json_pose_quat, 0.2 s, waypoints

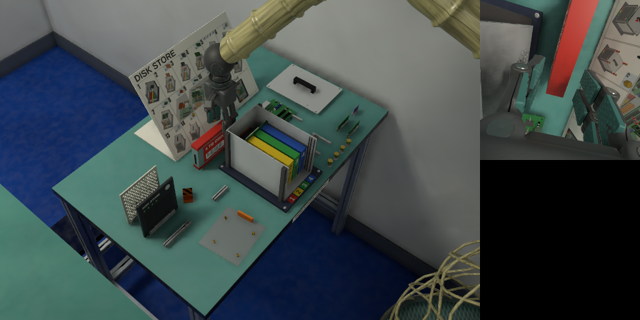R 860 -402 122, 1 0 -100, 81 -58 1, 50. Base. Camera 699 627 1187, 6 -63 -77, -99 -10 0
{"arm": {"position": [0.860, -0.402, 0.122], "rotation": [0.004, 0.889, 0.459, 0.002], "gripper": 0.050}, "base": [0.000, 0.000, 0.000]}

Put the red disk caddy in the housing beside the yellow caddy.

{"arm": {"position": [0.860, -0.401, 0.101], "rotation": [0.004, 0.889, 0.459, 0.003]}}
